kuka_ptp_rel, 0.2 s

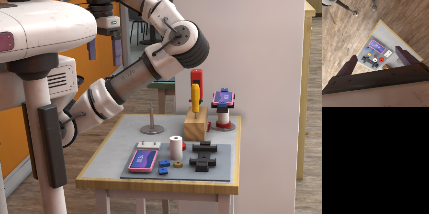R joints 47 116 -43 121 -40 109 -85, 466 122 365, 0 0 -100, 0 100 0, 110. Torso joints 630. Base. Camera -335 -1054 665, 62 72 -30, 75 -66 -3

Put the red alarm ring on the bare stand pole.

PTP_REL {A1 -0.02, A2 -0.04, A3 -0.08, A4 -0.03, A5 -0.06, A6 0.00, A7 -0.06}
SET_base({forward -4.2, left 39.2, turn_left -3.07})
